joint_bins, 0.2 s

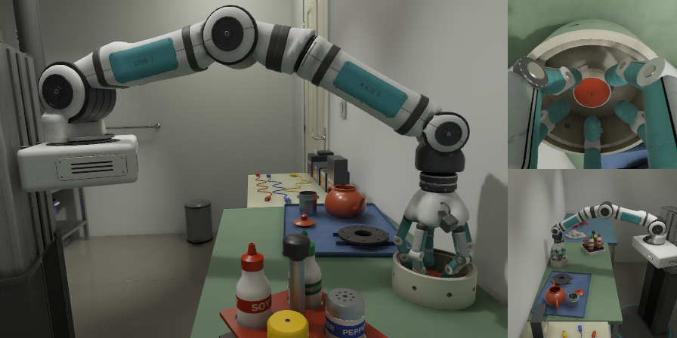R joints 30 70 52 0 58 -120, 677 -353 47, 0 0 -100, 0 100 0, 47, tips 0 -30 146, 31 -10 146, 19 26 146, -19 26 145, -30 -10 146. Torso joints 779. Base. Camera 182 -820 348, 30 94 -17, 95 -31 -4

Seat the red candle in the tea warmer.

127 112 143 128 129 129 75 128 128 128 127 128 128 128 127 129 128 128 128 129 129 128 128 128 128 128
